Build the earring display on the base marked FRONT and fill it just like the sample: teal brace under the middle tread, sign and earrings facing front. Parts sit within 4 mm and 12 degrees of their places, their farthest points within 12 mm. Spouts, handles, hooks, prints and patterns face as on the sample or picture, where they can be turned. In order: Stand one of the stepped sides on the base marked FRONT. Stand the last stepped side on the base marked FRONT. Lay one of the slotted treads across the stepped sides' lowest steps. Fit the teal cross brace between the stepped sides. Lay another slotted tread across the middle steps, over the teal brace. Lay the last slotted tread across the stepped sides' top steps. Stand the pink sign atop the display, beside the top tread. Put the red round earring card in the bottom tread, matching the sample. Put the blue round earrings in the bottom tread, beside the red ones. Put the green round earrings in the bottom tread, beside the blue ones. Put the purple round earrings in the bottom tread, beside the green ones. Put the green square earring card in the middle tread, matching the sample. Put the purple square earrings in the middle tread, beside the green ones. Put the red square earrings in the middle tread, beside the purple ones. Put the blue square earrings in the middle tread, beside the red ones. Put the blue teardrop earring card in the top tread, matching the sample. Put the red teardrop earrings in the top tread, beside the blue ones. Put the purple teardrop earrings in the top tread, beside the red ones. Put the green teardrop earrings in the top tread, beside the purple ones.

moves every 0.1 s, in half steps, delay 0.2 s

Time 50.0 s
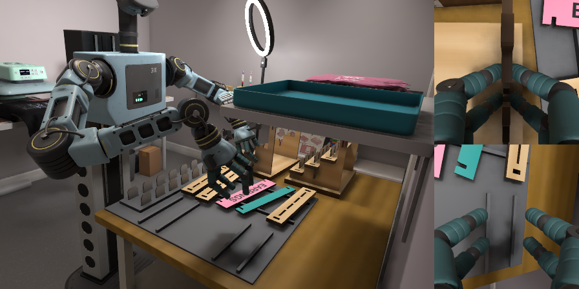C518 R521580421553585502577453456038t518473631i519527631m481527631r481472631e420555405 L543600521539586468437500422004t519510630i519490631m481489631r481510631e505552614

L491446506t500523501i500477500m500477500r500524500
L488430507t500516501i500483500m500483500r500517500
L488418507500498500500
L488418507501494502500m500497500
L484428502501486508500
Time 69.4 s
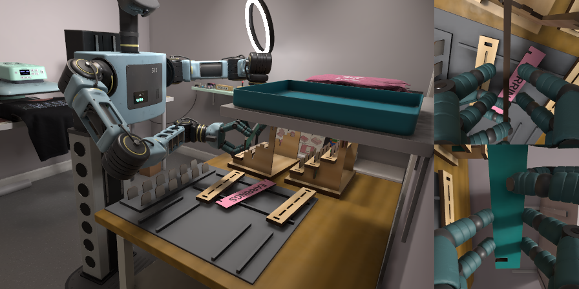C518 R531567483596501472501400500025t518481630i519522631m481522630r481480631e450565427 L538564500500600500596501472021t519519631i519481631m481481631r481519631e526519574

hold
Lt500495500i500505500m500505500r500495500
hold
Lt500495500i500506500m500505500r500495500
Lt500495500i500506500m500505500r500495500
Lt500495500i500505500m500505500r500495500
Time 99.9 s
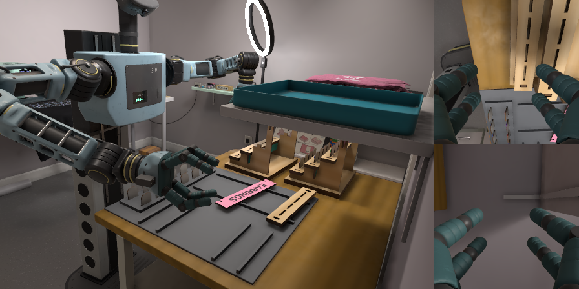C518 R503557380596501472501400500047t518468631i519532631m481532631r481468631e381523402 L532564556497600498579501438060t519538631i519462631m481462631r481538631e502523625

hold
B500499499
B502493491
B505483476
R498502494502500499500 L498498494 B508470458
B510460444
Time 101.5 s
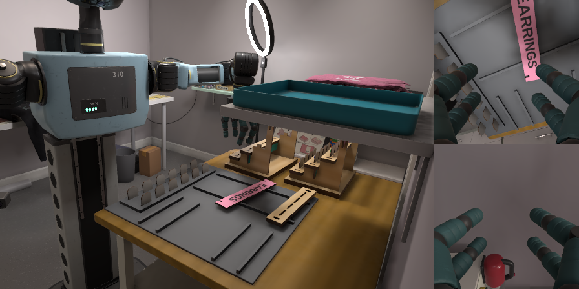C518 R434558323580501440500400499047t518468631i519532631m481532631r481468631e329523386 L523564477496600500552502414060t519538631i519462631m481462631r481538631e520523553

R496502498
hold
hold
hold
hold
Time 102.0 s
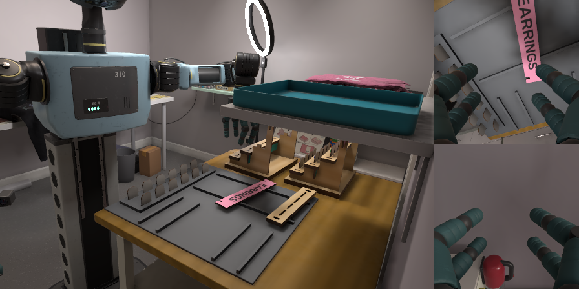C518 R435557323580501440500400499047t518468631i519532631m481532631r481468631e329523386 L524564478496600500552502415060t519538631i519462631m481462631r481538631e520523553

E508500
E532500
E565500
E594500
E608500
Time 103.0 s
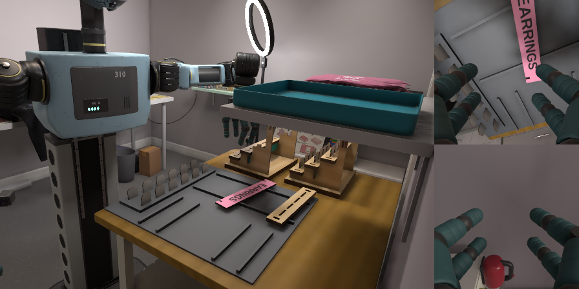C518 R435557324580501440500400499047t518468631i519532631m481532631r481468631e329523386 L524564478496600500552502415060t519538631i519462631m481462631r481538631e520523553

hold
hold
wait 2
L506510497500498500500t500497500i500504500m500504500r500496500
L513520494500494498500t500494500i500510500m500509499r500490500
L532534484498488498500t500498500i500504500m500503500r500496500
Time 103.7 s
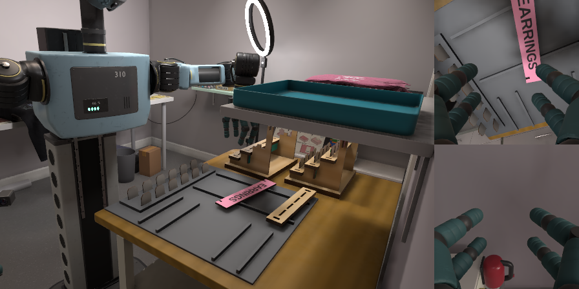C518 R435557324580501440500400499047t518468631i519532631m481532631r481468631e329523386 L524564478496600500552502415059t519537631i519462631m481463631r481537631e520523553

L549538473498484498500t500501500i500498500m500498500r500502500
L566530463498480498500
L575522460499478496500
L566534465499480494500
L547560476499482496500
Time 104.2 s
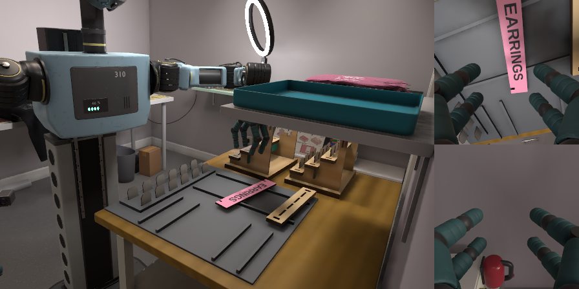C518 R435557324580501440500400499047t518468631i519532631m481532631r481468631e329523386 L535571471497600499562501422056t519536631i519464631m481464631r481535631e523525547

L530594486501486496500
L525614491501486496500
L532614486501488496500
L545598478499488496500
L566568463500488498500e514518440
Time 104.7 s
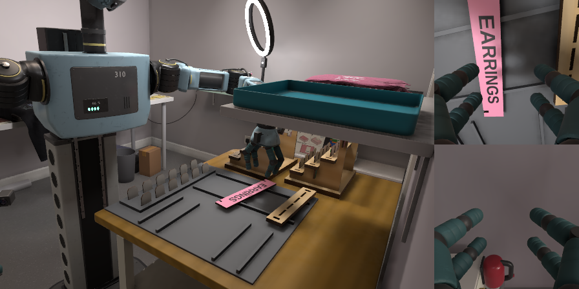C518 R435557324580501440500400499047t518468631i519532631m481532631r481468631e329523386 L544591467499600500571501430056t519536631i519464631m481464631r481536631e525531541

L582540451500486498500e516514421
L589516444499486496500
L586504446499488496500
L563504459499492496500
L541506474498494498500
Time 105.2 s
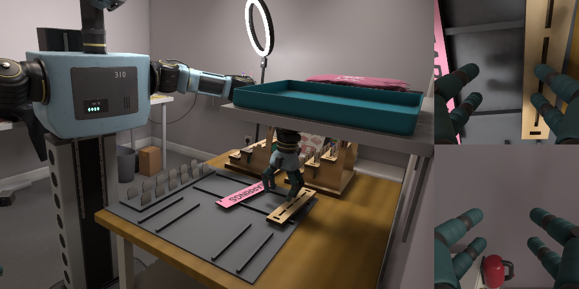C518 R435557323580501440500400499047t518468631i519532631m481532631r481468631e329523386 L561600457499600501577501437056t519536631i519464631m481464631r481536631e528535524

L520504487
hold
hold
L498498502500500498500
hold
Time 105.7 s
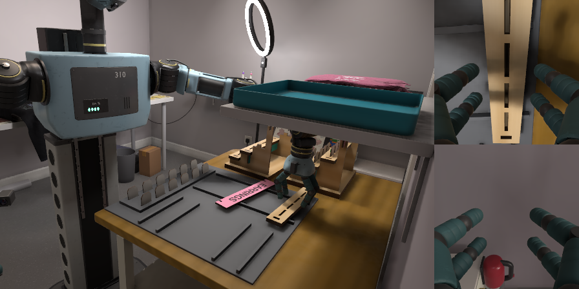C518 R435557324580501440500400499047t518468631i519532631m481532631r481468631e329523386 L567601453500600500579500439056t519536631i519464631m481464631r481536631e528535518

hold
L500512500
L500522500
L498528500
L498526500
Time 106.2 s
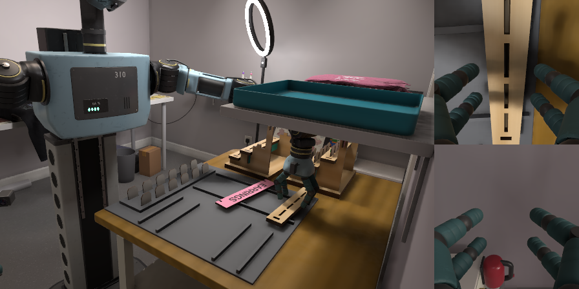C518 R435557324580501440500400499047t518468631i519532631m481532631r481468631e329523386 L567603453500600500579500439056t519536631i519464631m481464631r481536631e528536518

L498516500
hold
hold
hold
Lt500488500i500512500m500512500r500488500
hold
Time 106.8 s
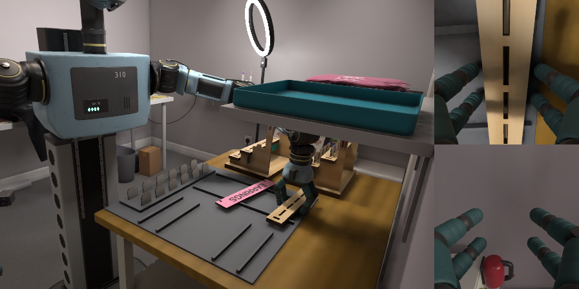C518 R435557323580501440500400499047t518468631i519532631m481532631r481468631e329523386 L567606453500600500579500439056t519536631i519464631m481464631r481536631e528537517

Lt500492500i500508500m500508500r500492500
Lt500492498i500514497m500514497r500486497
Lt500479492i500534487m500534486r500468487
Lt500468485i500548473m500548472r500453473
Lt500468485i500548472m500548472r500453473
Lt500469486
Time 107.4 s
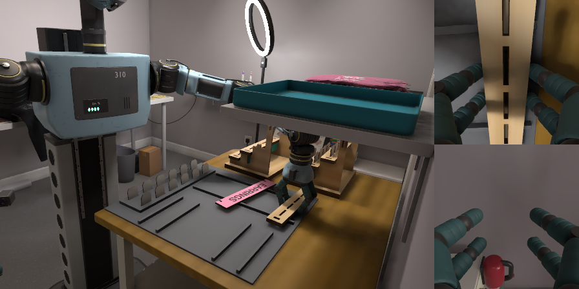C518 R435557323580501440500400499047t518468631i519532631m481532631r481468631e329523386 L567606453500600500579500439039t519527630i519471631m481472631r481527631e528537517

L498492502i500548472
L498482502
L490472499498500498500
L473470492496504499500
L445474481496508497500
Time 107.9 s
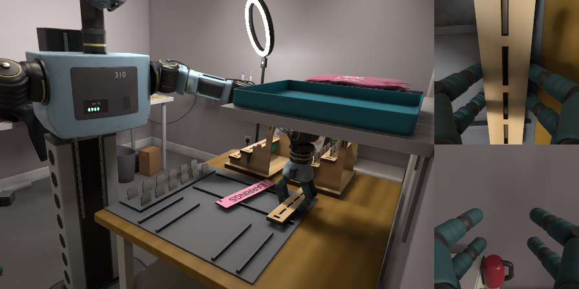C518 R435557323580501440500400499047t518468631i519532631m481532631r481468631e329523386 L567604453501600500579499439039t519526630i519471631m481472631r481527630e528537518

L413482469494512497500
L390482460494514497500
L375476456494514499500
L371464455498514500500
L371454453500514502500
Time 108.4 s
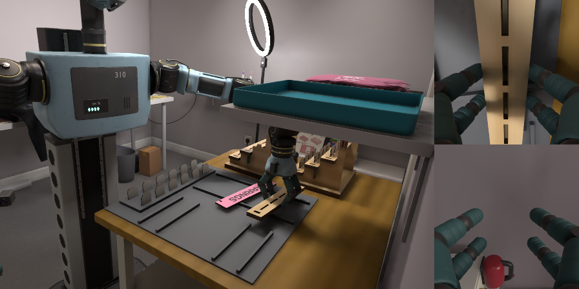C518 R435557324580501440500400499047t518468631i519532631m481532631r481468631e329523386 L548599445503600495574494433039t519526630i519471631m481472631r481527630e528535522

L374446450503518504500
L378438450504522503500
L387436453507524505500e497480432
L400438459507526505500e495474432
L421448468506526503500
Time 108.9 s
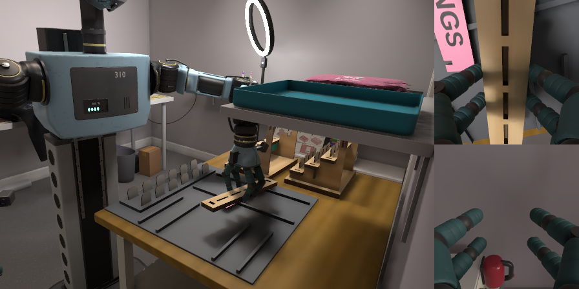C518 R435557323580501440500400499047t518468631i519532631m481532631r481468631e329523386 L521588435502600497564496423039t519526630i519471631m481472631r481527630e528533513

L445460479504520503500
L468476490502512502500
L486488498502506502500
hold
hold
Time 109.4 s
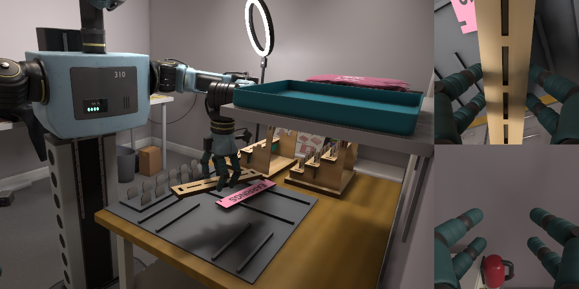C518 R435557323580501440500400499047t518468631i519532631m481532631r481468631e329523386 L509580430500600500553500415038t519526630i519471631m481472631r481527630e527530504

hold
B499500504
B497500516
B493500533
B489500548
B487500560
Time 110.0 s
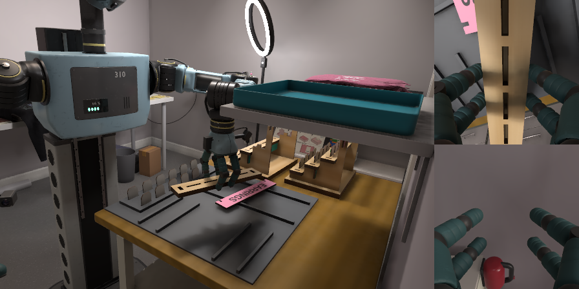C518 R440558325582501443500400499047t518468631i519532631m481532631r481468631e333523384 L510580433500600501555501416038t519526630i519471631m481472631r481527630e525530510

B486500566
B485500568
B486500565
B488500557
B491500544
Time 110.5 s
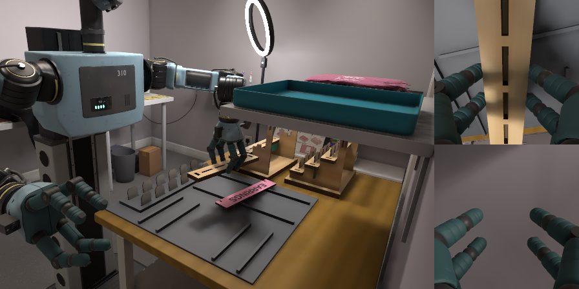C518 R471557342593501463500400499047t518468631i519532631m481532631r481468631e354523374 L515580463500600501572501431038t519526630i519471631m481472631r481527630e511530543

B494500528
hold
hold
L500498502t500470487i500548471 B500500500
L503494513
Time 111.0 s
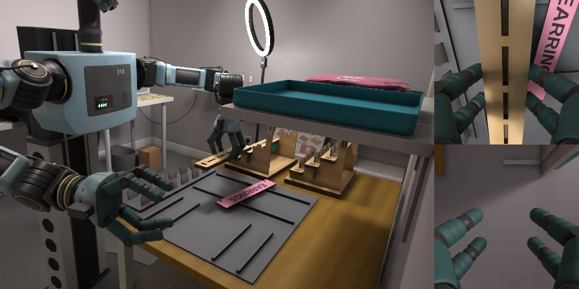C518 R485557353596501474500400500047t518468631i519532631m481532631r481468631e363523372 L515580479500600500580501440038t519526630i519471631m481472631r481527630e504530554

L508488527
L520480550
L531472574500500498500
L544464597
L554460612501502496500
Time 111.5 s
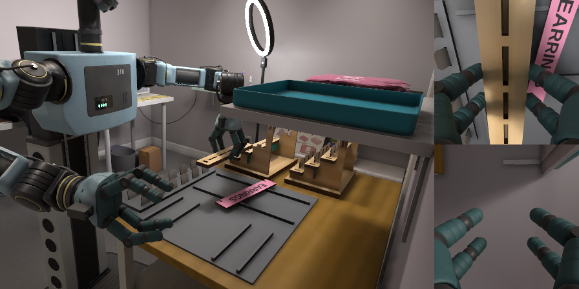C518 R485557353597501474500400499047t518468631i519532631m481532631r481468631e363523372 L517577484500600500580500440038t519526630i519471631m481472631r481527630e503528560

L561462620
L565464621
L569472622502498499500
L571480623502496499500
L575494622502494500500
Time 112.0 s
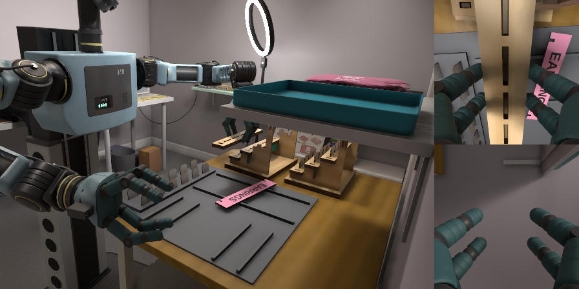C518 R485557353597500474500400500047t518468631i519532631m481532631r481468631e363523372 L530570508501600500579499439038t519526630i519471631m481472631r481527630e496526578

L580504617502492500500
L593514597501496502500
L601518575501502502500
L598524547501506502500
L586528526502508500500
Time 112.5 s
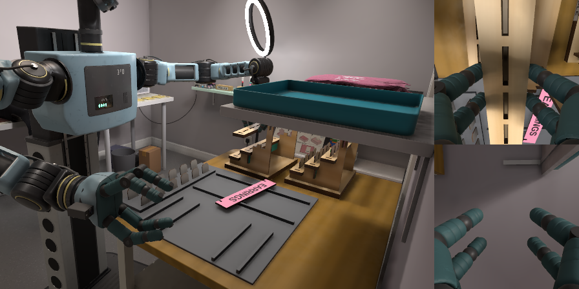C518 R485557353597501474500400500047t518468631i519532631m481532631r481468631e363523372 L548569533500600501582500442038t519526630i519471631m481472631r481527630e493526583

L557530510500508500500
L530528503500506498500
L510520500
hold
hold
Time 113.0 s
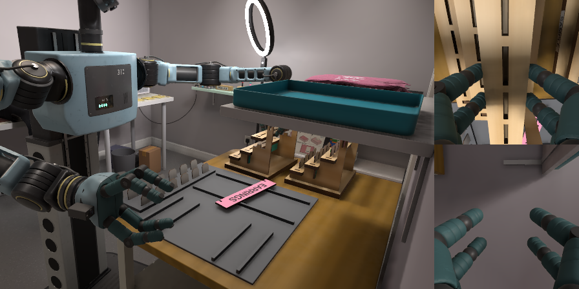C518 R485557353596501474501400500047t518468631i519532631m481532631r481468631e363523372 L563575538498600501578502438038t519526630i519471631m481472631r481527630e497527575

hold
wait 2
L500500500
L500502498
L501504496
L501508496
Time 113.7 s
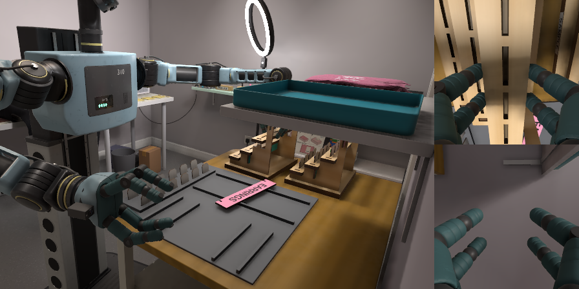C518 R485557353596501474500400500047t518468631i519532631m481532631r481468631e363523372 L563576538499600501578501438038t519526630i519471631m481472631r481527630e497527575

L500510498
L500510500
L500510500
L498512500
L498512500
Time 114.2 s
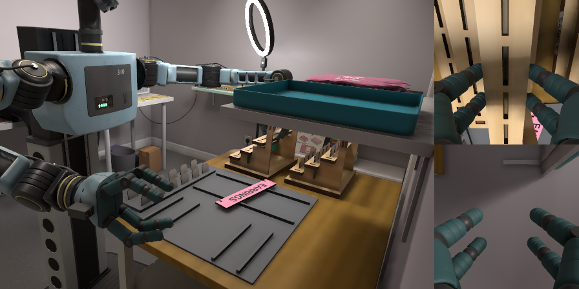C518 R485557353596501474500400500047t518468631i519532631m481532631r481468631e363523372 L564579537499600501578501438038t519526630i519471631m481472631r481527630e498528574

L498512501
L498512500e503498497
L498512500
Lt499471488i501548471m501548471
hold
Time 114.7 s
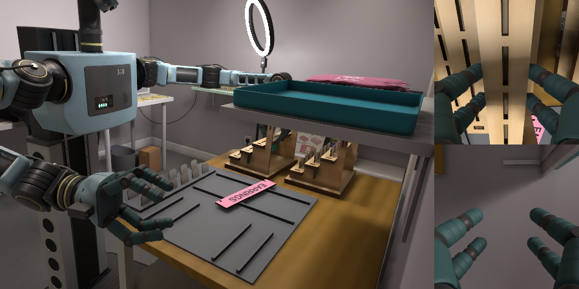C518 R485557353597501474500400500047t518468631i519532631m481532631r481468631e363523372 L564581537499600501578501438038t519526630i519471631m481472631r481527630e498528574

hold
Lt500477492i501539481m501539481r501463483
Lt500492498i500515496m500514496r500486496
Lt500501500i500499500m500499500r500501500
L498500500t500503500i500497500m500497500r500503500
L498488500t500505500i500496500m500496500r500505500
L498472501t500510501i500491500m500492500r500510500
L494452500498502500500i500491500m500492500
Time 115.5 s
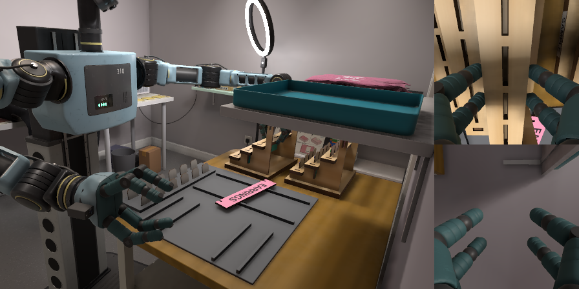C518 R485557353596501474500400500047t518468631i519532631m481532631r481468631e363523372 L564582537499600501578501438045t518529630i519468631m481469631r481529630e498528574

L486440497498504500500i500495500m500495500r500506500
L464446489497508497500t500501500i500499500
L437460478495512495500i500501500
L406474464494514492500
L384484451494516492500
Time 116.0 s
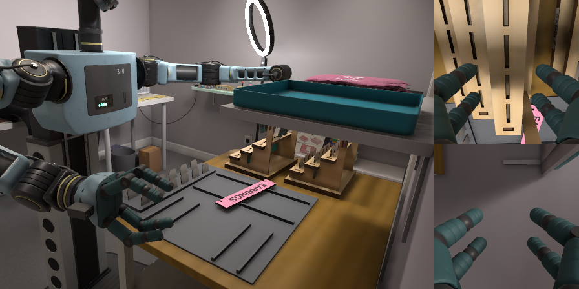C518 R485557353596501474500400500047t518468631i519532631m481532631r481468631e363523372 L561572535500600499576499435061t518538631i519461631m481462631r481538630e496525579

L379494433496514493500
L389502415497512495500
L419518395500508500500
L447534380e542510438
L473550370502502507500e553514410
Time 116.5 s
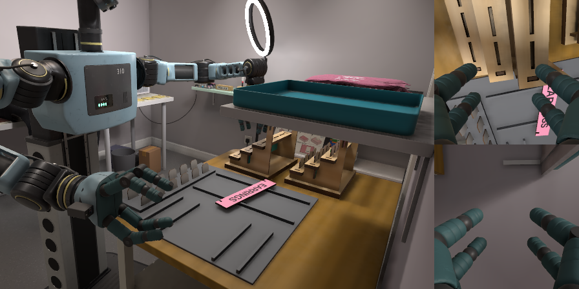C518 R485557353596500474500400500047t518468631i519532631m481532631r481468631e363523372 L537569522507600496569492428060t518538631i519461631m481462631r481538630e491526585

L490558368e553518394
L500562368502498507500e549522378
L506566370503494505500
L508562378501492504500
L508556395501492502500
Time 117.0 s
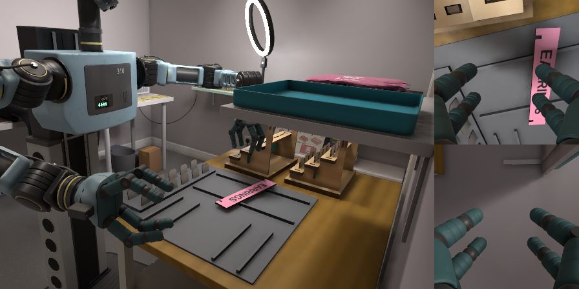C518 R485557353596501474501400499047t518468631i519532631m481532631r481468631e363523372 L533581493502600499569498427060t518538631i519461631m481462631r481538630e503530561

L505542423500494502500
L502528449
L502516476498498500500
L500506492
hold
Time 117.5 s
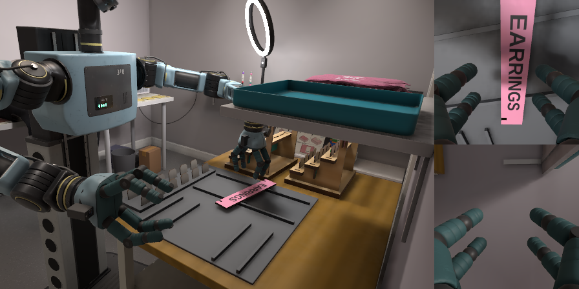C518 R485557352596501474500400499047t518468631i519532631m481532631r481468631e363523372 L534591474500600501572501431060t518538631i519461631m481462631r481538630e504534544

hold
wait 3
L499500504
L501500504
hold
hold
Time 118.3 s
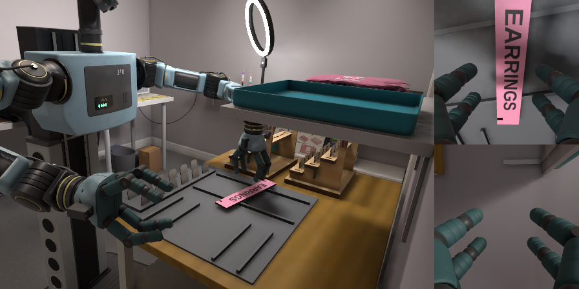C518 R485557353596501474500400499047t518468631i519532631m481532631r481468631e363523372 L535592473500600500572500431060t518538631i519461631m481462631r481538630e504534544

hold
L498508500t500499500i500501500m500501500r500499500
L497520497500502500500t500496500i500507500m500507500r500493500
L496538491t500499500i500501500m500501500r500499500
L497550487500502500500i500501500m500501500
L497548489
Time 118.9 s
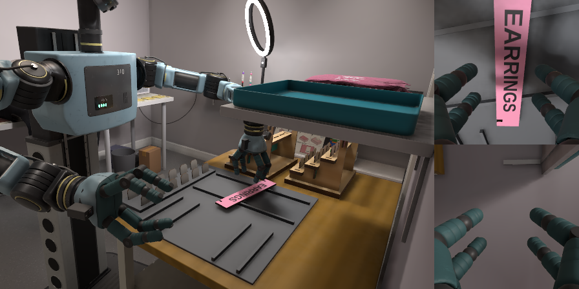C518 R485557353596501474500400499047t518468631i519532631m481532631r481468631e363523372 L535594473500600500572500430055t518535631i519464631m481465631r481535631e504535542

L497538495m500499500
L498520500
hold
hold
hold
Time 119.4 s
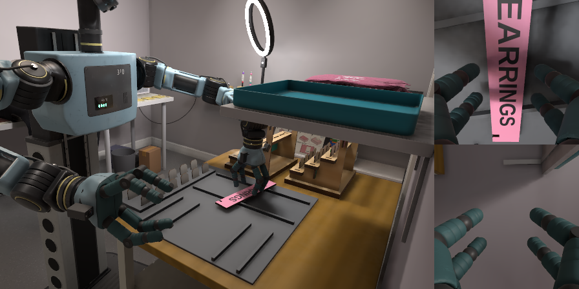C518 R485557353596501474500400499047t518468631i519532631m481532631r481468631e363523372 L534603470500600500571500430056t518536631i519464631m481464631r481537630e503538540

L499510504498502500500
L499520504
L499526504
L500522502
L498514501
hold
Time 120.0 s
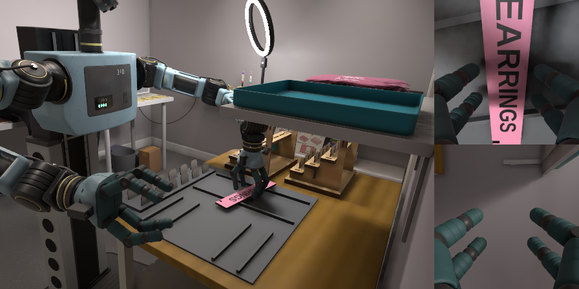C518 R485557353596501474500400499047t518468631i519532631m481532631r481468631e363523372 L534606471500600499571500429056t518536631i519464631m481464631r481537630e503540540

hold
L500498502
hold
Lt500494500i500506500m500506500r500494500
Lt500488500i500512500m500512500r500488500
Lt500488500m500512500
Lt500496499i500507499m500507499r500494499
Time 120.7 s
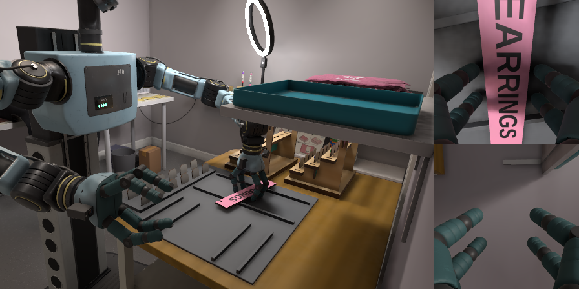C518 R485557353596501474500400499047t518468631i519532631m481532631r481468631e363523372 L534607470500600499571500429050t518533631i519467631m481466631r481534631e503540540

Lt500485495i500525492m500524492r500477493
Lt500473489i500542479m500541480r500460481
Lt500467485i500548472m500547472r500453473
Lt500468486m500547473r500454474
hold
L500490502
L500480502
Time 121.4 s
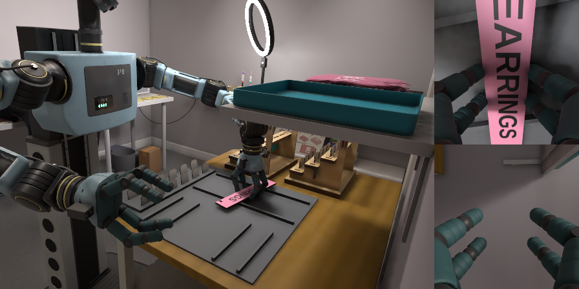C518 R485557353596501474500400499047t518468631i519532631m481532631r481468631e363523372 L534607470500600499571500429039t518527630i519472631m481472631r481527630e503540540

L500468502
L497464503
L497464503
L499470504
L499482504
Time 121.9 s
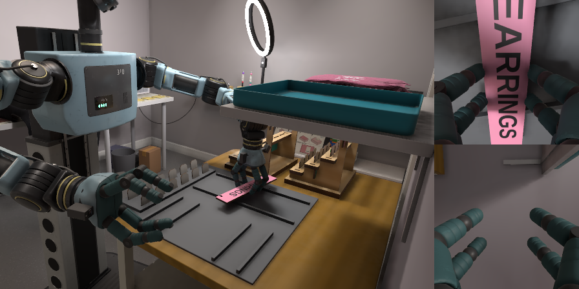C518 R485557353596501474500400499047t518468631i519532631m481532631r481468631e363523372 L534601470500600499571499429039t518527630i519472631m481472631r481527630e504538541

L500492502
hold
L500498502
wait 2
R500492502e502496499 L500492502e500492498
R500482502e502486499 L500482502e500482498
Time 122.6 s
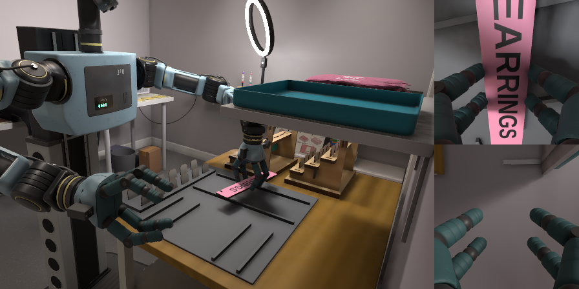C518 R485557353596501474500400499047t518468631i519532631m481532631r481468631e363523372 L534599470500600499571500429039t518527630i519472631m481472631r481527630e504537541

R499466504e502472499 L500468502e500470498
R497454503e500462500 L497456503e500460500
R497444503e498456500 L497446503e500454500
R498446501e500456500 L497446503e500452498
R500450502e502456499 L500450502e499454498
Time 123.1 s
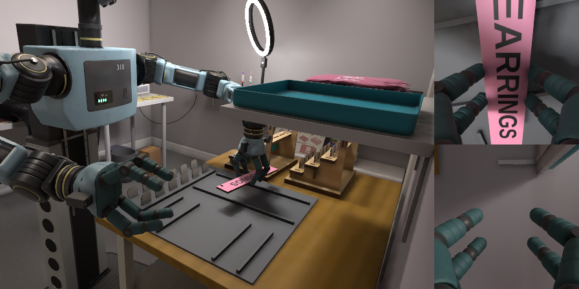C518 R485550353596500474500400500047t518468631i519532631m481532631r481468631e363517372 L534592471500600499571499429039t518527630i519472631m481472631r481527630e504530541

R500450502e502452499 L500450502e499452498
R499444504e502448499 L500446502e500448498
R499448504e502454499 L500450502e500452498
R499456504e502460499 L499456504e500458498
R499460504e502464499 L497460503e499460498
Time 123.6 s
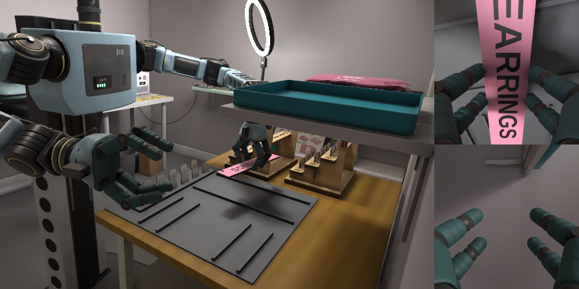C518 R485538352596501474500400499047t518468631i519532631m481532631r481468631e362506372 L534580470500600499571499429039t518527630i519472631m481472631r481527630e504519541

R500454502e502458499 L498456501e499456498
R500450502e502452499 L498450501e499452498
R497448503e504450499 L500448502e500448498
R497452503e502454499 L499452504e500454498
R499456504e502460499 L499456504e500458498
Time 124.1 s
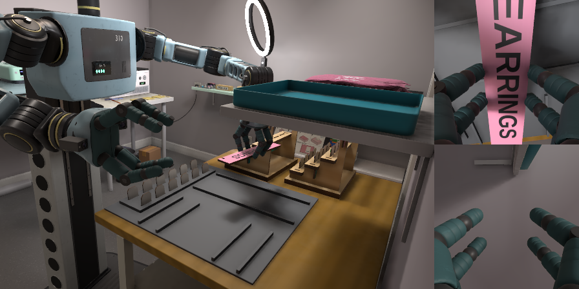C518 R485529352596501474500400500047t518468631i519532631m481532631r481468631e362496372 L534570470500600499571500429039t518527630i519472631m481472631r481527630e504509541

R500456502e502462499 L499458504e499460498
R500452502e502456499 L500454502e499454498
R499448504e502452499 L498450501e499450498
R499450504e504450499 L498450501e499448498
R499456504e507452498 L499456504500500498500e499452498
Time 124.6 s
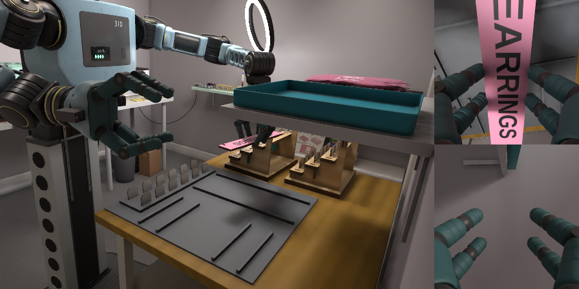C518 R485518352596501474500400500047t518468631i519532631m481532631r481468631e362485372 L534560470500600499571500429039t518527630i519472631m481472631r481527630e504499541

R498468501e507464498 L499468504e499464498
Le498482500
hold
R499496504
R499496504
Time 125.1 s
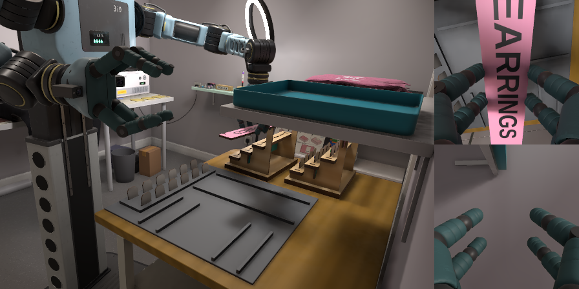C518 R485513352597501474500400499047t518468631i519532631m481532631r481468631e363478372 L534554471501600500571499429039t518527630i519472631m481472631r481527630e504492541

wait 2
L508498510495500497500
L518498519487500493500t500470487m500547472
L536496538477500486500
L552496556466498479500
L566494574456498470500
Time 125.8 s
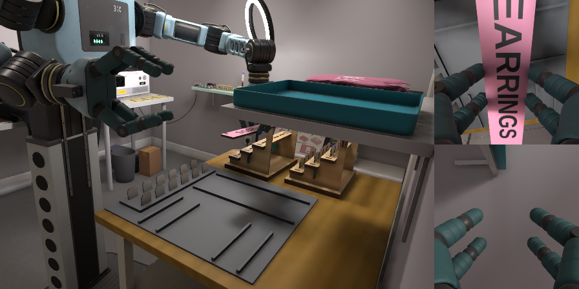C518 R485513352597501474500400499047t518468631i519532631m481532631r481468631e363478372 L537554473505600493570492430039t518527630i519472631m481472631r481527630e504492547

L572492584451496465500
L573486588449496458500
L569486589449494456500
L564486590452494453500
L562488592452492451500
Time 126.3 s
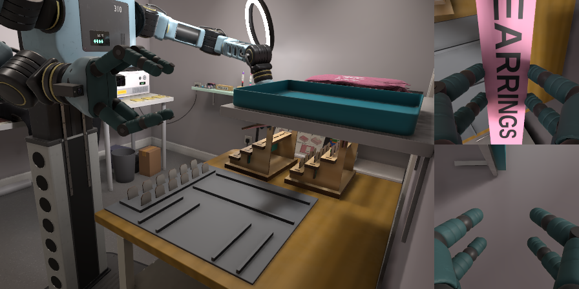C518 R485512353597500474500400500047t518468631i519532631m481532631r481468631e363478372 L554552489531586460564450442039t518527630i519472631m481472631r481527630e496494575

L559494595454492452500
L556500596454492452500
L546504596458492453500
L537508590464492454500
L523508588466492454500e444560525
